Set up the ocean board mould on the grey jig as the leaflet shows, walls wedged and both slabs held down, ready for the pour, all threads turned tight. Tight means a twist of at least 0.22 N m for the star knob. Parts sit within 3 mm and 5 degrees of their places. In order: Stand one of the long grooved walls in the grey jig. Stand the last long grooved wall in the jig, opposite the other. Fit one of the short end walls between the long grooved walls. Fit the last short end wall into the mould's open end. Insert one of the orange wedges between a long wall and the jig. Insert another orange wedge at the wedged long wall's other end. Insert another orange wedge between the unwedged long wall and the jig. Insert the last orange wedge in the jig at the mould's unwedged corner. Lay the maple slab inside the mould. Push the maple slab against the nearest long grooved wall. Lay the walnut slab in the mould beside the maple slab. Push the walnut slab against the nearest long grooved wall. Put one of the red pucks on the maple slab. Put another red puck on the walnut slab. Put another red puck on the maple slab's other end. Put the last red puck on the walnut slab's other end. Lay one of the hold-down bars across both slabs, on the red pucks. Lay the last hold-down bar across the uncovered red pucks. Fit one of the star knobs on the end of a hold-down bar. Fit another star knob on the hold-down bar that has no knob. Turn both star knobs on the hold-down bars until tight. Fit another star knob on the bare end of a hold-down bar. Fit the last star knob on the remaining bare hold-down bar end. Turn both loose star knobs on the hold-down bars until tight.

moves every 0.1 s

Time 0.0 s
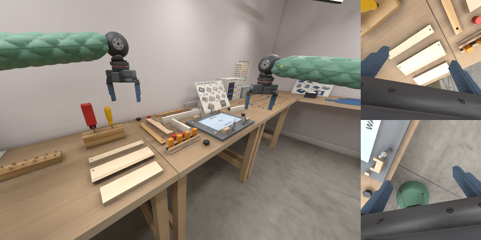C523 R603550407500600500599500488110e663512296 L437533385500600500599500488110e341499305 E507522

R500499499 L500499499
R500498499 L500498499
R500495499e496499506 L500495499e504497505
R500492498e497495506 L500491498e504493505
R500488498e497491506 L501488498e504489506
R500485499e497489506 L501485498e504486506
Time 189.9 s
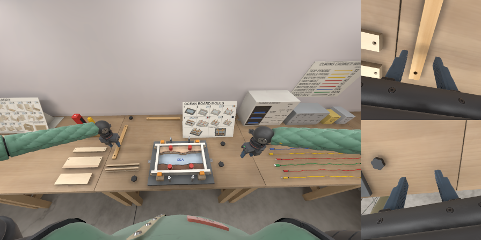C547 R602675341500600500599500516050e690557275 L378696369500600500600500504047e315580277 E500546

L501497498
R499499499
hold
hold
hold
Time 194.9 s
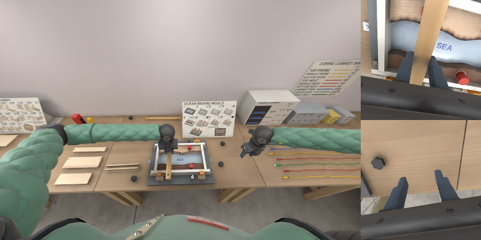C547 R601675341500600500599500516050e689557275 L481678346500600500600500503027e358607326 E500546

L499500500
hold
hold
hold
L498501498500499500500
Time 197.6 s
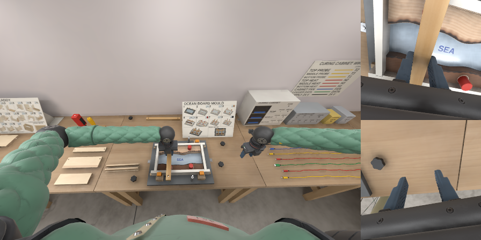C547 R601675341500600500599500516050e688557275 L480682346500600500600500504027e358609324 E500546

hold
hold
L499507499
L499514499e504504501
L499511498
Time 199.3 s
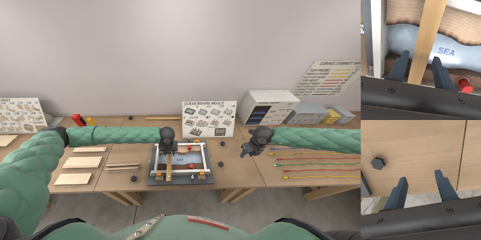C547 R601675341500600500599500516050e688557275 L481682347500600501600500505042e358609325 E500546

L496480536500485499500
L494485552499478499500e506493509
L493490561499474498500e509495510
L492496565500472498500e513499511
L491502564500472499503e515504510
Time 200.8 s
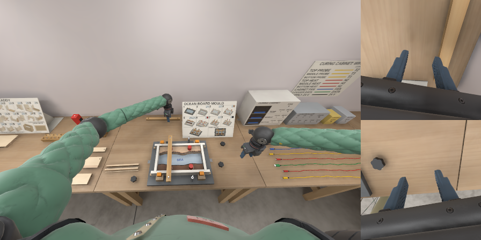C547 R601675340500600500599500516050e688557274 L474694439502600499509501600045e393613343 E500546

L510505522502490503500
L503500507502496501500
hold
hold
L482499503
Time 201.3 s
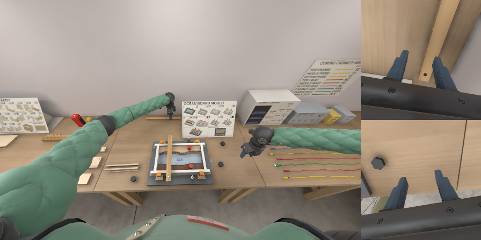C547 R601675340500600500599500516050e688556274 L476695445500600500499500600045e400613346 E500546

L465503509
L454510513
L456517513e503501500
L469522509e511503502
L485522504
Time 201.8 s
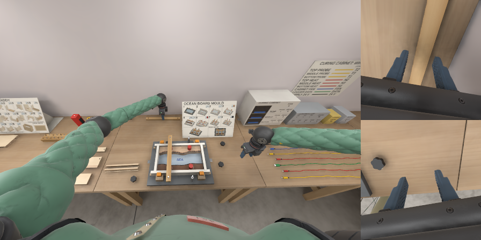C547 R601675340500600500599500516050e688556274 L457702451500600500499500600045e396614344 E500546

L496515500
L499504499
hold
L499499498500500500460
L498499499500500500460
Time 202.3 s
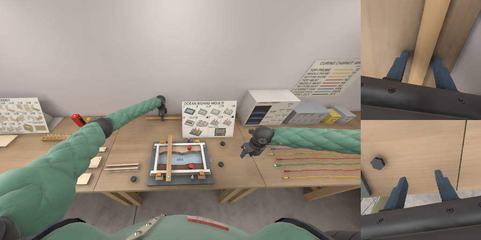C547 R601675340500600500599500516050e688556274 L456706451500600500499500600045e397615343 E500546

L499498499500500500460
L499498499500500500472
hold
hold
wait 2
L499485494500503500500
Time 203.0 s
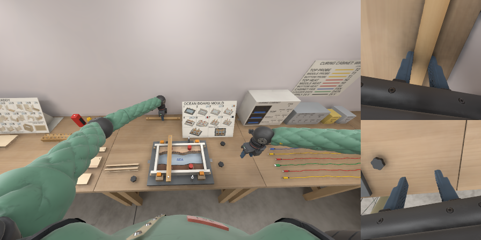C547 R601675340500600500599500516050e688556274 L456706451500600500499500600027e397615343 E500546

L499471487500507499500
L499462470500518499500
L501463452499528499500e462488489
L506466441498532499500e463487488
L513468438498532499500e470489489
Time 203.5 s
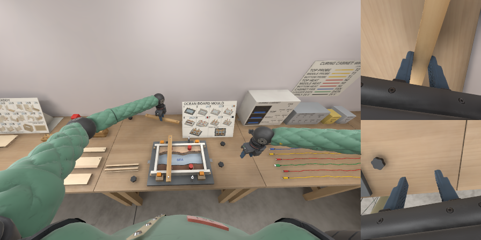C547 R601675340500600500599500516050e688556273 L457692436500600500529500596027e377610337 E500546

L522472438498530499500e480494492
L529475441498526499500e489496496
L535478443498522499500e498498500
L539481444498519499500e504500502
L540485444499518499500e509503504
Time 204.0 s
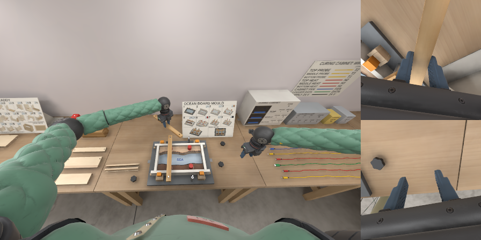C547 R601675340500600500599500516050e688557274 L473678404501600498572501570027e369607334 E500546

L540489443499519499500e512505505
L540491442500520499500e515506507
L540493441500521500500e518506508
L538495442500521500500e521507509
L540495442500521500500e525508510
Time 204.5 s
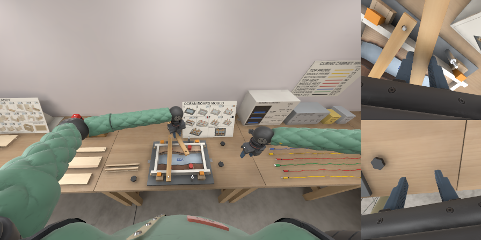C547 R601675341500600500599500516050e688557274 L495675374501600498592500540027e374609336 E500546

L541498443501521500500e529510511
L540501445501521500500e533511511
L535506453501518500500e532511510
L527509463501515500500
L515506478501509500500
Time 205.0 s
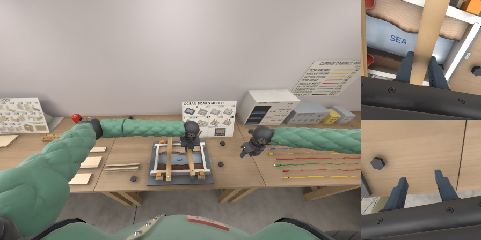C547 R601675341500600500599500516050e688557275 L514677349500600500600500506027e388614341 E500546

L505501491
hold
hold
hold
hold
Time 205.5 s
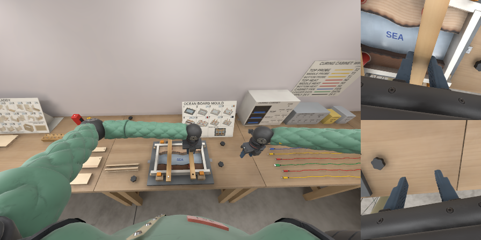C547 R601675341500600500599500516050e688557275 L515678347500600500600500503027e390615341 E500546

L499501499
L499503499
L498503499
L498502499
L499501499
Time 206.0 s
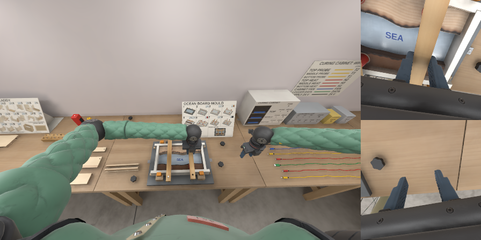C547 R601675341500600500599500516050e688557275 L515680347500600500600500503027e389616341 E500546

L499500499
hold
hold
L500501499
L500504499
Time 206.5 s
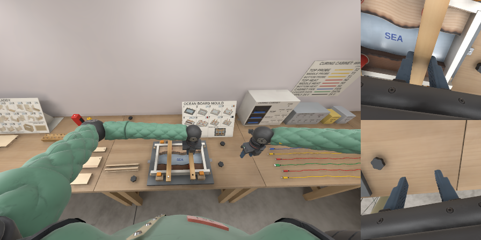C547 R601675341500600500599500516050e688557275 L515681348500600500600500503027e390616341 E500546

L499505499
L499505499
L499503499
hold
hold
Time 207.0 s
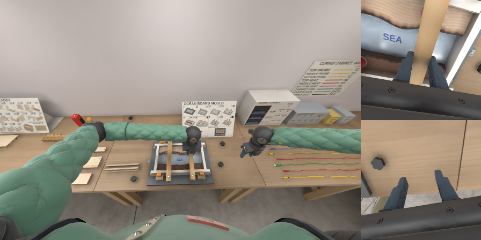C547 R601675341500600500599500516050e688557275 L515683348500600500600500503027e390617340 E500546

L499506499
L499513499
L499511499
hold
hold
L499499498500500500515
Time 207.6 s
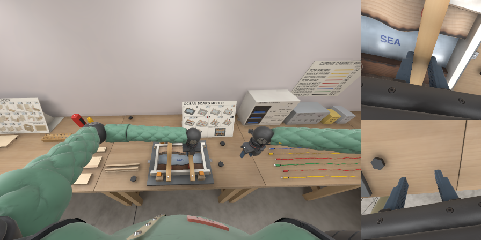C547 R601675341500600500599500516050e688557275 L515687348500600500600500504027e390619339 E500546

hold
hold
hold
hold
hold
L499490499e502494505
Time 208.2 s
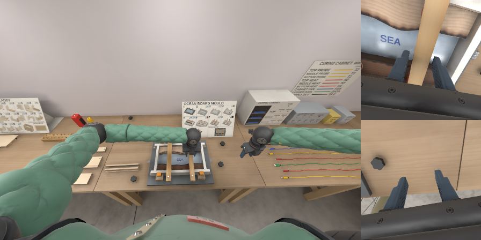C547 R601675341500600500599500516050e688557275 L515687347500600500600500504042e390619339 E500546

L498482499
L495479498500499500500
L490482496500497500500
L480484493500493499500
L470486489500489499500
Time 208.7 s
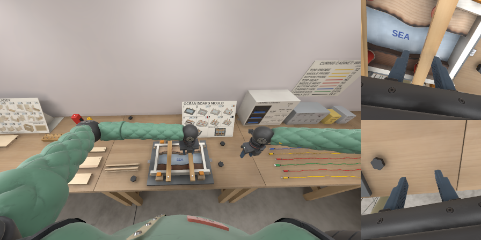C547 R600675341500600500599500516050e688556275 L509678346501600500599499511042e385615339 E500546

L459491484500485500500e463497482
L451494482500483500503e457496476
L445497481500481500500e451497469
L442499480500479500506e448497463
L439503478500478500500e446495458
